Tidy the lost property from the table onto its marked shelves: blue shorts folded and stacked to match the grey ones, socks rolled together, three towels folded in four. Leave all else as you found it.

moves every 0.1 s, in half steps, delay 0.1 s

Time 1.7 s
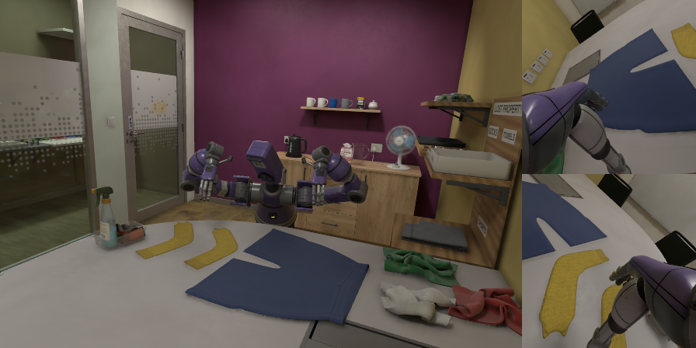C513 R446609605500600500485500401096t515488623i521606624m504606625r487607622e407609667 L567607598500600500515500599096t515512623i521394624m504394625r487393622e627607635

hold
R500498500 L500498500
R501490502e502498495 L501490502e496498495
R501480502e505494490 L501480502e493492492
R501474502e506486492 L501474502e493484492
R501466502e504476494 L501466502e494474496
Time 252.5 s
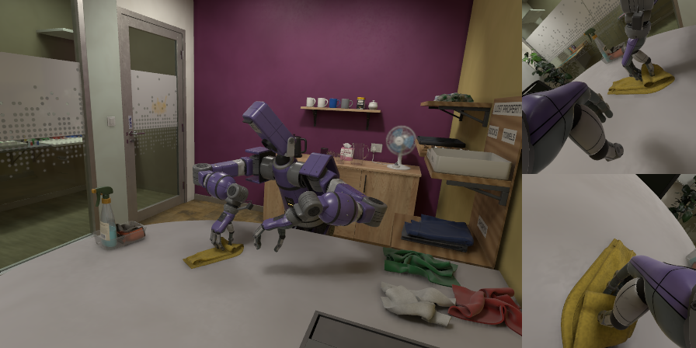C513 R469647553513599510424517438024t515527625i521566625m504566626r488567622e433589622 L511626511483598502597517485047t515484625i521422626m504422626r488421621e608597532

R497500499493500509500t500496500i500504500m500504500r500504500
R497498499505500496500t500499500i500501500m500500499r500501500
R497494499514500485500t500494500i500505500m500505500r500505500
R500494500515500482500t500499500i500501500m500501500r500501500
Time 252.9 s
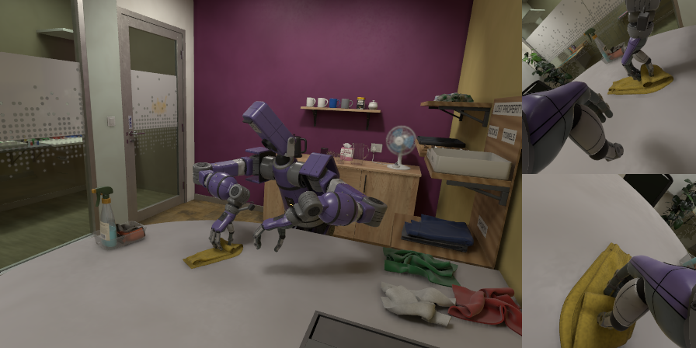C513 R468646552510599509423514437029t515524625i521569626m504569625r488570622e433588621 L511626511483598502597517485047t515484625i521422626m504422626r488421621e608597532

R500494500515500482500t500495500i500505500m500505500r500505500
R499494498515500482500t500501500i499500500m500501500r500501500
R499494498515500482500t500496500i500505500m500505500r500505500
R500496500515500482500t500501500i500500499m500501500r499500500
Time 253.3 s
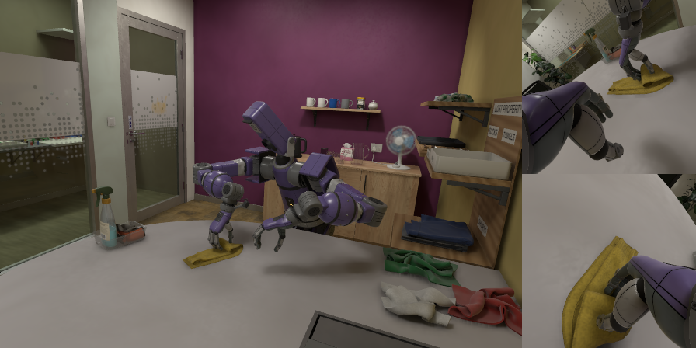C513 R469645552524595519426531440036t515521625i521572626m504573625r488573622e433588621 L511626511483598502597517485047t515484625i521422626m504422626r488421621e608597532

R503496501510500486500t500495500i500505500m500505500r500505500
R503498503504500494500t500499500i500501500m500501500r500501500
R503498503501500502500t500494500i500505500m500505500r500505500
R506498504497500503500t500499500i500501500m500501500r500501500
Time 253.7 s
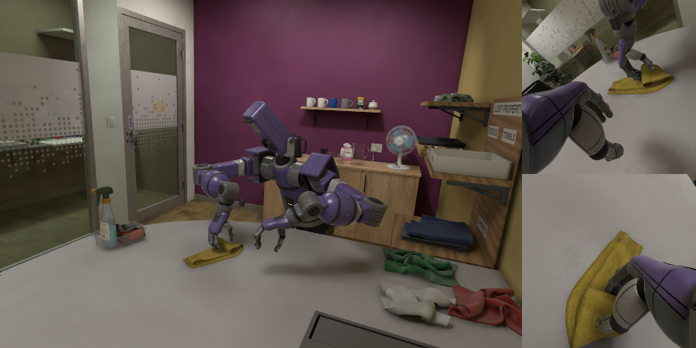C513 R469644553531592525429540442043t515518625i521576625m504576625r487577622e434589621 L511626511483598502597517485047t515484625i521422626m504422626r488421621e608597532

R506498504497500503500t500495500i500505500m500504500r500505500e497490503
R504498505497500503500t500499500i500502500m500502500r500502500
R503498503t500494500i500505500m500505500r500505500
R506498504499500503500t500498500i500502500m500503500r500502500
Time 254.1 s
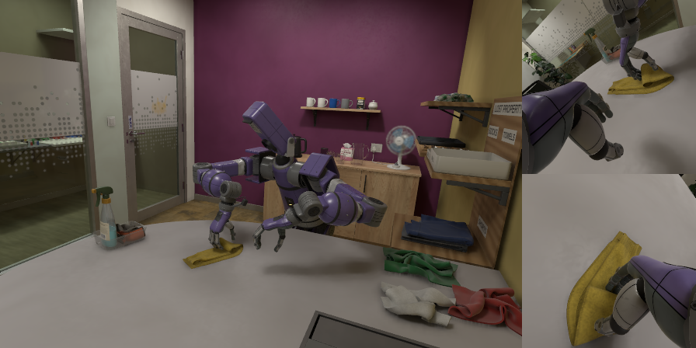C513 R470644554529593523428537441050t514515625i521580625m504580625r487581622e433587621 L511626511483598502597517485047t515484625i521422626m504422626r488421621e608597532

R506498504497500503500t501495500i500504500m500504500r500504500
R506498504497500503500t501493500i500507500m500506500r500506500
R503498503499500503500r500506500
Ri500504500
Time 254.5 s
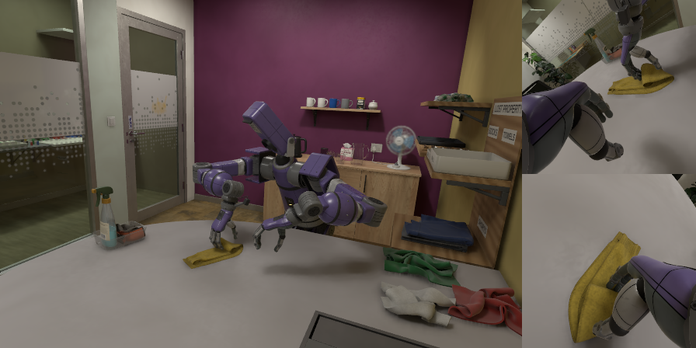C513 R471643555527594522427534441063t515508625i521586625m504586625r487587622e433587621 L511626511483598502597517485047t515484625i521422626m504422626r488421621e608597532

hold
hold
R500500500498498501500t500499500m500501500r500501500
R499498503492492507500
R499494504488486513500t500499500i500501500m500501500
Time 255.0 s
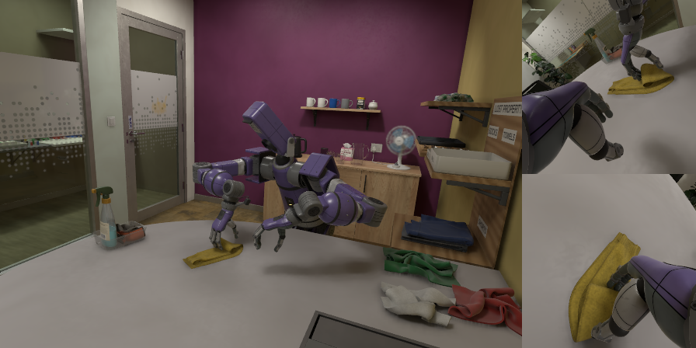C513 R472643555526594521428533439068t515505625i521589625m504589625r487589622e433587621 L511626511483598502597517485047t515484625i521422626m504422626r488421621e608597532

R500492506484484514500
R500494506482484515500t500499500i500501500m500501500r500501500
R498494507483482517500i500501500
R498494507484482516500t500499500i500501500m500501500r500501500
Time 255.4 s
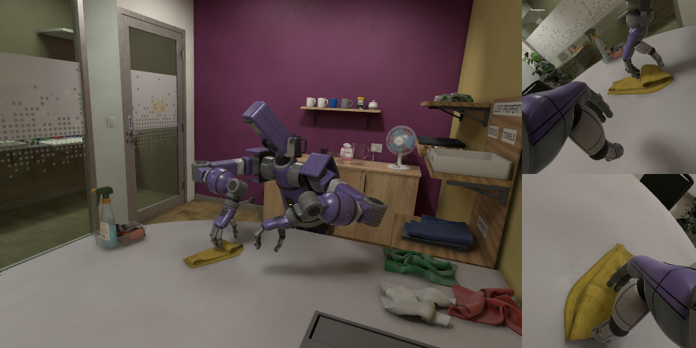C513 R471642556512599511433517428070t515504625i521589625m504590625r487590622e431586624 L511626511483598502597517485047t515484625i521422626m504422626r488421621e608597532

R500494506482482515500i500501500m500501500
R500496506482484515500
R501502508482488515500e494498513
R504508511480492516500t500499500r500499500
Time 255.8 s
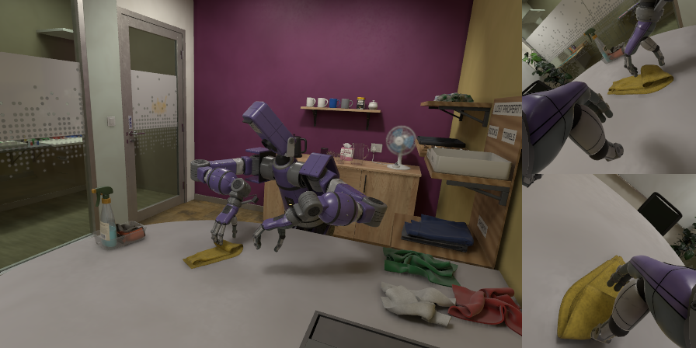C513 R470641556500600499442499419072t515504625i521590625m504590625r487591622e429586628 L511626511483598502597517485047t515484625i521422626m504422626r488421621e608597532

R507510513477494514500t500504500i500497500m500498500
R508512512477494512500t500501500i500498500
R508512512479494512500t500503500i500498500
R507512514479494514500t500507500i500496500m500497500r500499500
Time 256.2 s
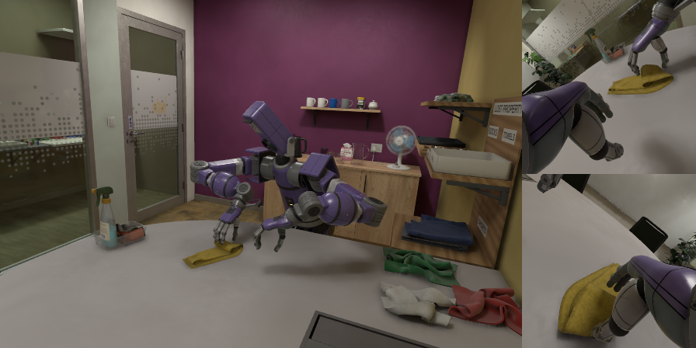C513 R471643558490598483447480418068t515505625i521588625m504589625r487590622e428588630 L511626511483598502597517485047t515484625i521422626m504422626r488421621e608597532

R507512514477494514500t500501500i500499500m500499500
R508512512477494514500t500499500r500498500e501520502
R508514512477494514500
R506512511479494512500t500501500i500499500m500498500r500498500
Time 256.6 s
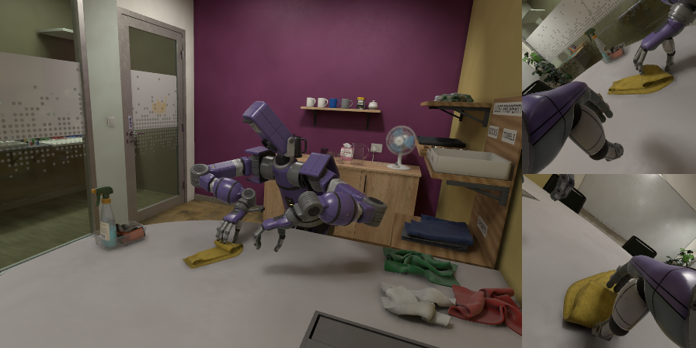C513 R473645561480592466454461420065t515507625i521587625m504588625r487589622e428593632 L511626511483598502597517485047t515484625i521422626m504422626r488421621e608597532

R502508506487496507500t500505500i500497500r500494500
R500506500t500500499i500498500r500498500
R498506494t500501500r500496500
R496504495502500499500t500510500i500493500m500496500r500495500
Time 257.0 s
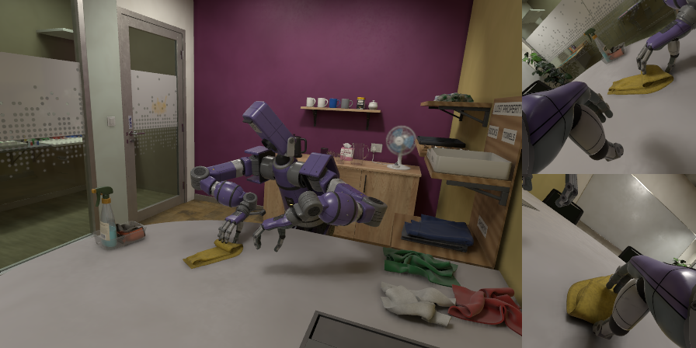C513 R473646561478588459457453423060t515510624i521585625m504586625r487585622e428596632 L511626511483598502597517485047t515484625i521422626m504422626r488421621e608597532

R496506495t502523497i500486499m500492499
R496506495t502534492i499480497m500488498r500495500
R498504494502500499500t502530491i499481496m500486498r500493500
Rt501516495m500489499r500492500
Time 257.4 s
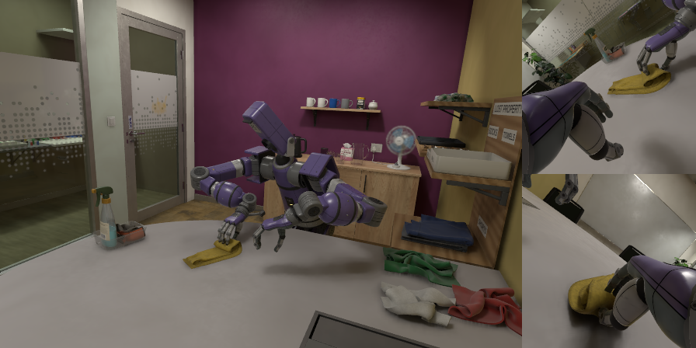C513 R472647560478589460457454422020t517537620i521568624m504576624r487579622e428597632 L511626511483598502597517485047t515484625i521422626m504422626r488421621e608597532

R499502496t500499501i500497500m500496500r500495500
R499502496t499486505i501504502m500502501r500499500
R498502494502500499500t498478506i501509503m500505502r500502500
R496502495i501507502m500502502r501500500
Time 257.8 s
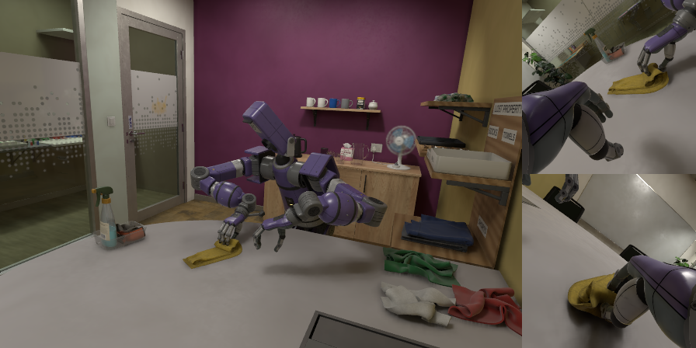C513 R472648559478589460457455422018t516535621i521566624m504571624r487573622e428597632 L511626511483598502597517485047t515484625i521422626m504422626r488421621e608597532

R496502495t499486502i500505501m500500501r500499500
R497502497t499497501i500498500m500497500r500497500
R499504496502500499500t499500501r500497500
R499506496t500506499i500496499r500495500
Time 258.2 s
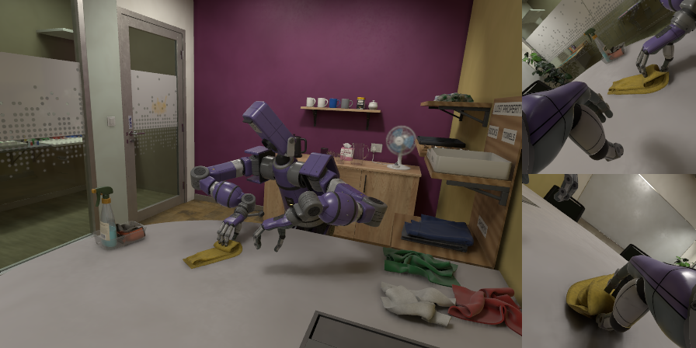C513 R472648559478590461457455422033t515523624i521571626m504571626r487572622e428596632 L511626511483598502597517485047t515484625i521422626m504422626r488421621e608597532

R496506495t501516496i500492498m500496498r500494500
R496506495t502524493i499487497m500493498r500494500
R497504497502500499500t503531488i499482495m501490497
R499504496t503526488i499483494m501490497r500497500
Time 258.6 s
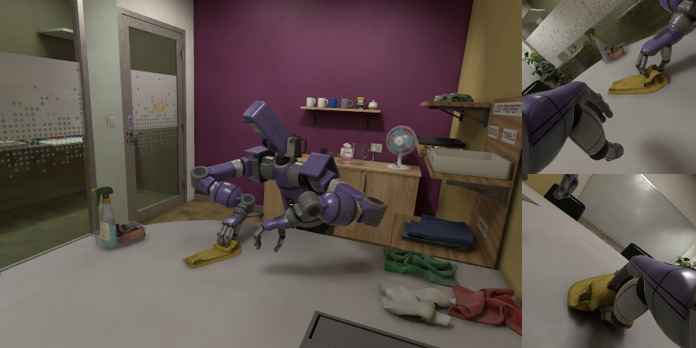C513 R471649558479590462457456421009t516540621i521563624m504566624r488565622e428596632 L511626511483598502597517485047t515484625i521422626m504422626r488421621e608597532

R499504496i500484494m500491497r500497500e499492496
R499504496t503521489i500482493m500491497r500496500
R497504497502500499500t503522488i500481493m500491497
R497506497t503521489r500497500
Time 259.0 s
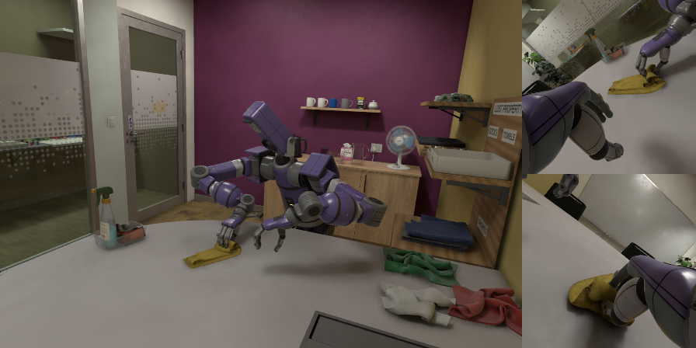C513 R471649557479590462457457421004t517544620i521562624m504563624r487562622e429595632 L511626511483598502597517485047t515484625i521422626m504422626r488421621e608597532

Rt502520490i499482494r500497499
R499504498t501518492i498484495m500492498
Rt501516493i498485495r500497500
Rt501514495i498487496m500494499r500497500
Rt501512496i499488497
Rt500509497i500489497m501495499
Rt500507498i500491497r500497499
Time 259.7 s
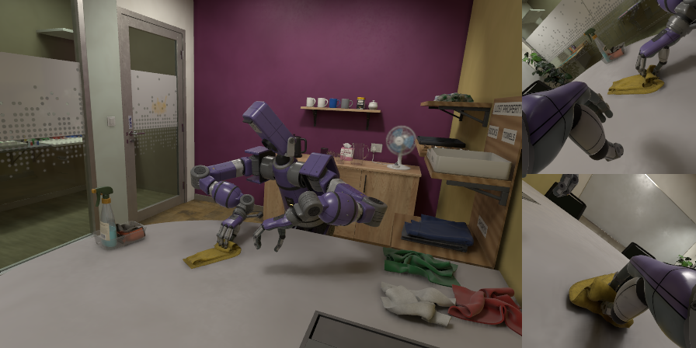C513 R471649556479590463457457421004t517542622i521561625m504561625r487559622e429595632 L511626511483598502597517485047t515484625i521422626m504422626r488421621e608597532

Rt500504499i500493498m500497499
Rt499501500i500495499
Rt499500500i500496499m500498500
R497500499507502495500
R497490497518504490500t499500500
R496484495526506484500t499503499i500495498m500498499
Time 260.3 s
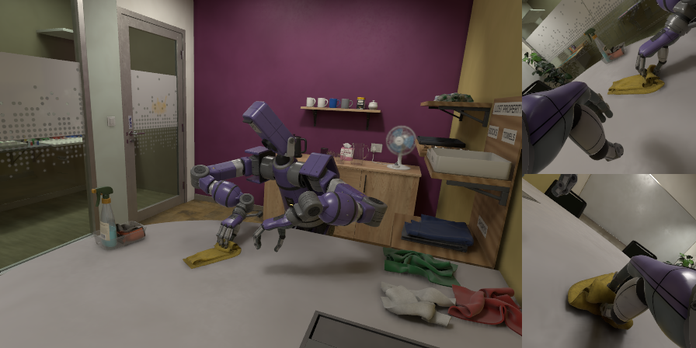C513 R470648556481592466455461420007t516539623i521561625m504561625r487557622e428595632 L511626511483598502597517485047t515484625i521422626m504422626r488421621e608597532

R495478493528508484500i500495499
R497480492526508484500e502464489
R497486492523506486500t500505499
R495490493521506486500
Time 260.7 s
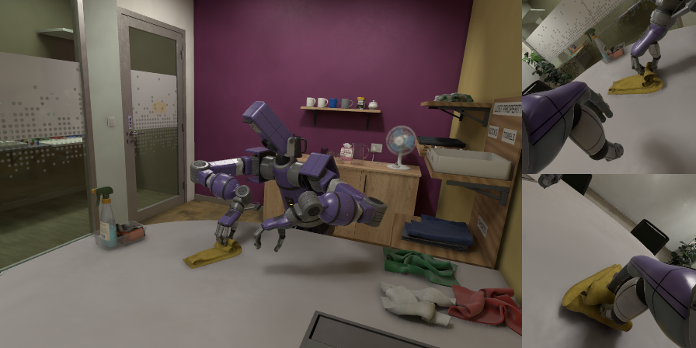C513 R470645556491598485447483417006t516538623i521559625m504560625r487556621e428588630 L511626511483598502597517485047t515484625i521422626m504422626r488421621e608597532

R495492493521508486500r500499500
R497492492521508486500t500504499r500498500
R495494493520508484500t500502499i500498499
R495494493520508484500t499501499m500499500
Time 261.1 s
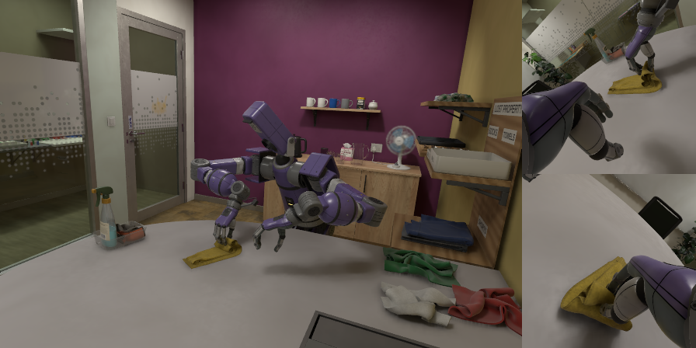C513 R470643555501600501442501419007t516538624i521559625m504560625r487555622e429585628 L511626511483598502597517485047t515484625i521422626m504422626r488421621e608597532

R495494493521506486500t499501500i500499500
R495494493521506486500e509486484
R495494493521508486500t500504500i500498500
R495496493520508484500t500503499
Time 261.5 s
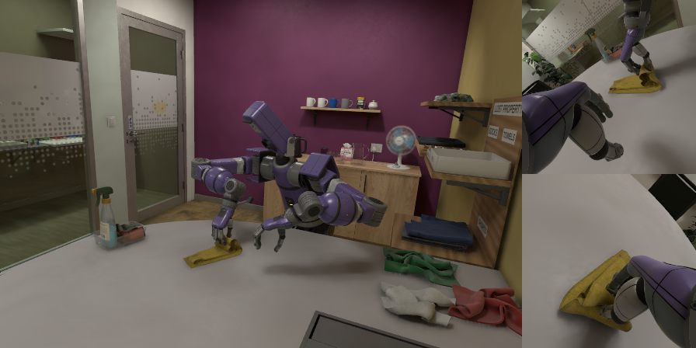C513 R469642554513598515439520423008t515536624i521559625m504560625r487555621e431583626 L511626511483599502597517485047t515484625i521422626m504422626r488421621e608597532

R495498493517506483500m500499500
R495500493517506483500t500502499r500499500
R494500496519508483500t500501500
R496500495519508483500i500499500
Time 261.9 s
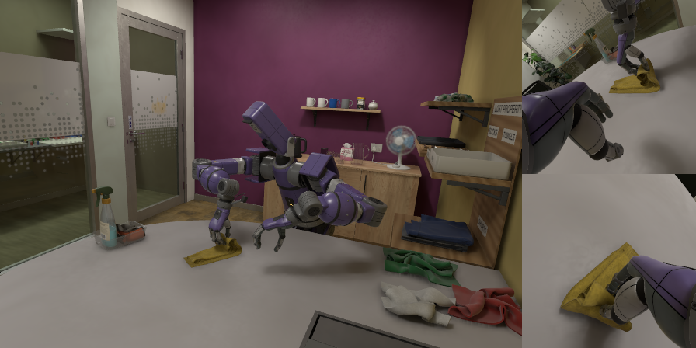C513 R469642553526593528439538431008t515536624i521559625m504559625r487554622e432583623 L511626511483598502597517485047t515484625i521422626m504422626r488421621e608597532

R496502495517508483500
R494502496517508483500
R494500496517508483500
R496500495517506483500
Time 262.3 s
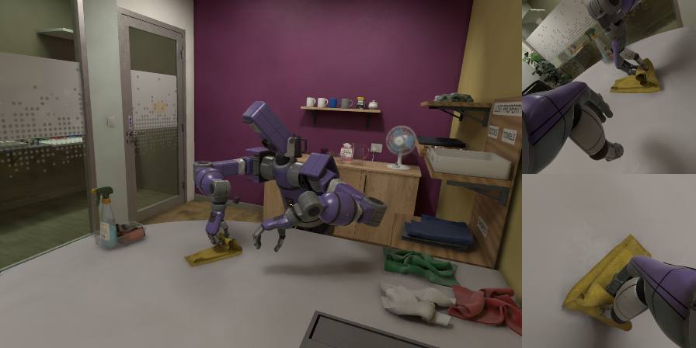C513 R468641553540584538441555441008t515536625i521559626m504559625r487554622e434585620 L511626511483599502597517485047t515484625i521422626m504422626r488421621e608597532

R496502495519506483500
R497502497515506488500
hold
R500500500
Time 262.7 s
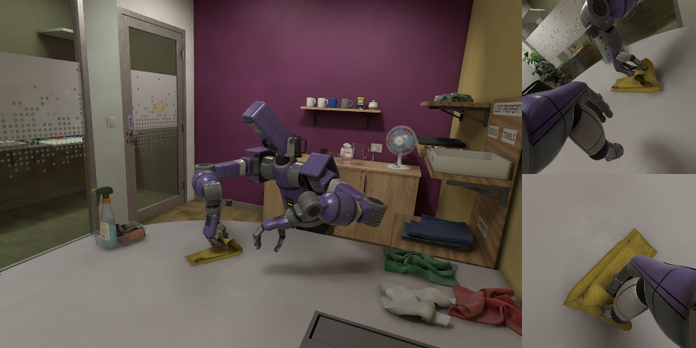C513 R468641552549574545445567450008t515536625i521559626m504559625r487554622e437587616 L511626511483599502597517485047t515484625i521422626m504422626r488421621e608597532

hold
hold
R494502496501508497500
R487504494503516497500
R485506495503518497500
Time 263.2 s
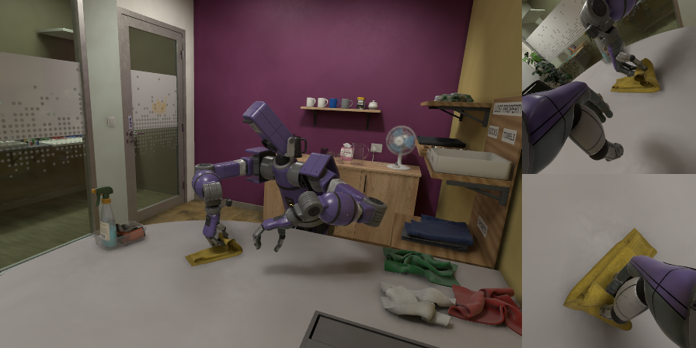C513 R467641552551574544444567451008t515536625i521559626m504559625r487554622e437587616 L511626511483598502597517485047t515484625i521422626m504422626r488421621e608597532

R487506494503518497500e499498503
R488508491
R486510490498504501500
R488512491497500503500
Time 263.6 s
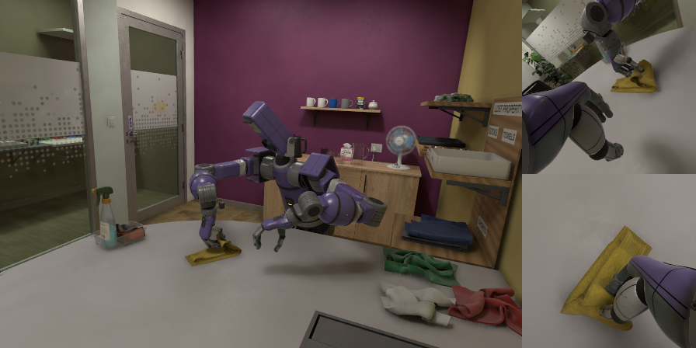C513 R465643550557572539440569459008t515536625i521559626m504559625r487554622e437588616 L511626511483598502597517485047t515484625i521422626m504422626r488421621e608597532

R487512492
R488510491499500503500
R488510491498500505500
R492506494493500509500t500501500i500500499r500501500
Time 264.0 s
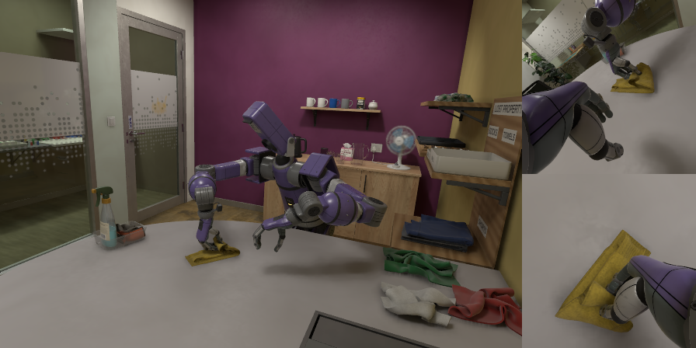C513 R462645548556574538439568459008t515536625i521559626m504559625r487554622e438589615 L511626511483598502597517485047t515484625i521422626m504422626r488421621e608597532

R495502498490500514500t500499500i500501500m500501500r500505500
R497500499489500517500t500496500i500503500m500503500r500508500
R497500499489500517500t500497500i500502500m500502500
R497498499487500517500t500495500i500504500m500504500r500506500
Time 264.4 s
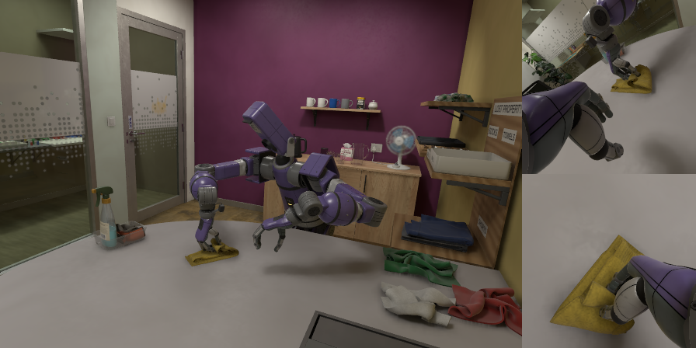C513 R460646547549581534433559455012t515534625i521561626m504560625r487559622e437588616 L511626511483598502597517485047t515484625i521422626m504422626r488421621e608597532

R497498499487500517500t500497499i500502500m500502500r500502500
R497500499489500517500t500495499i500503500m500503500r500504500
R499500496489500517500r500502500
R499500496487500517500t500496500i500503500m500503500r500503500
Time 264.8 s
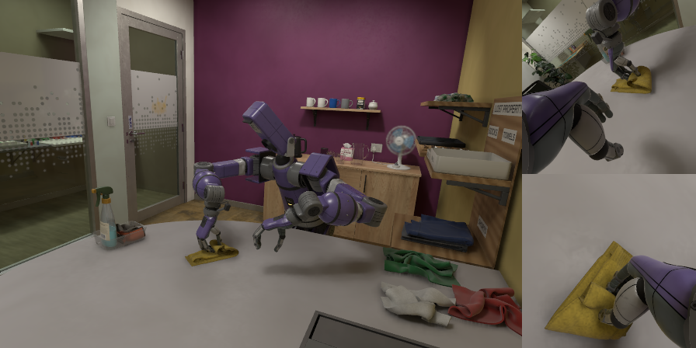C513 R459646547538589526427546450020t515529624i521564626m504564625r487564622e435586619 L511626511483598502597517485047t515484625i521422626m504422626r488421621e608597532

R497500499489500517500t500496500i500503500m500503500r500503500e496486506
R496500499489500517500m500503500
R497500497488500515500t501497500i500503500m500503500r500503500
R497500497488500515500t501498500
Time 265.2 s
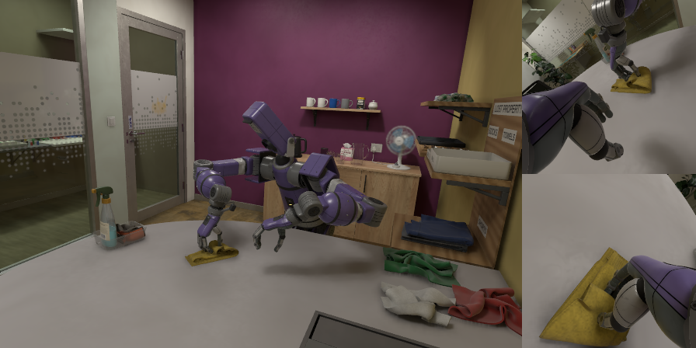C513 R458646546526595518422532446029t515523624i521567625m504567625r487568622e434584620 L511626511483598502597517485047t515484625i521422626m504422626r488421621e608597532

R495500498490500514500t501497500i500503500m500503500r500503500
R495500498491500516500
R497500497492500513500t500498500i500503500m500503500r500503500
R499498498498500501500
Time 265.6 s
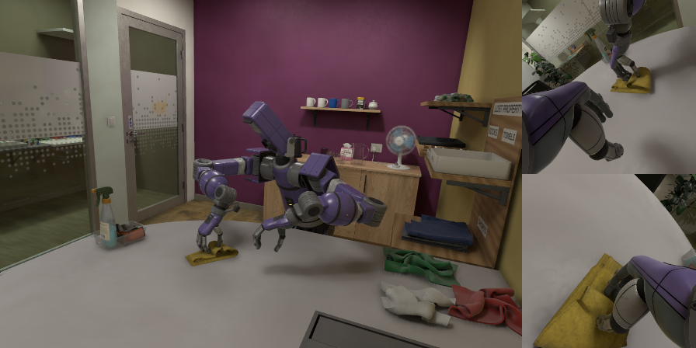C513 R457646545515598511419519444036t515520624i521570625m504571625r487571622e434583620 L511626511483598502597517485047t515484625i521422626m504422626r488421621e608597532

R497496499509500488500t500498500i500504500m500503500r501504500
R498494501512500481500
R502494499512500481500t500497500i500503500m500503500r500503500
R500494500514500480500t500499500m500503500r500502500
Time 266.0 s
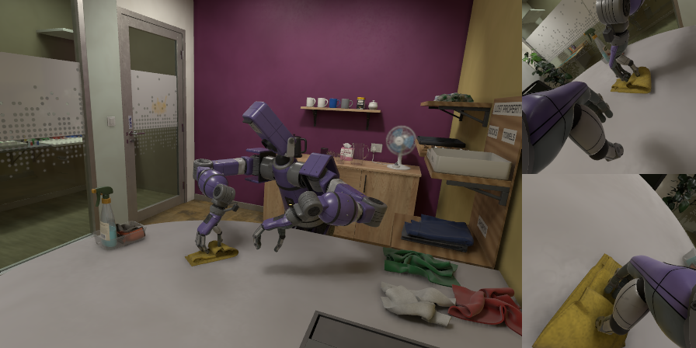C513 R457645545521597514420525445041t515517624i521574626m504574625r488575622e434583620 L511626511483598502597517485047t515484625i521422626m504422626r488421621e608597532

R502494499514500480500t500499500i500503500m500504500r500503500
R500494500512500481500t500499500e506498492
R500494500513500483500t500498500i500503500m500502500r500503500
R503494501t500497500i500503500m500503500r500503500
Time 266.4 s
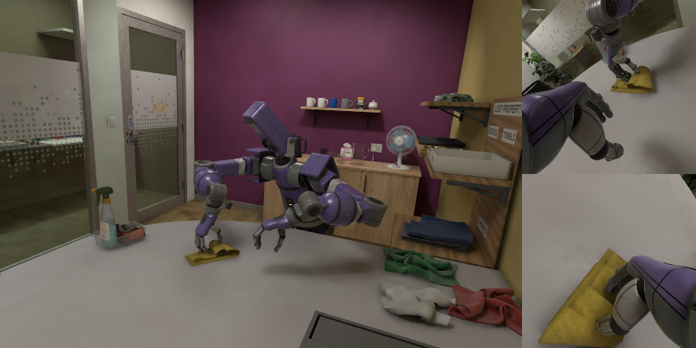C513 R458644545534591523425542448046t515516624i521577626m504578625r488578622e435584619 L511626511483598502597517485047t515484625i521422626m504422626r488421621e608597532

R505498502502500499500
R504498505497500503500t500496500i500504500m500504500r500504500
R504498505t500498500i499502500m500502500r500502500
R506498504497500503500t500495500i499505500m501505500r500505500
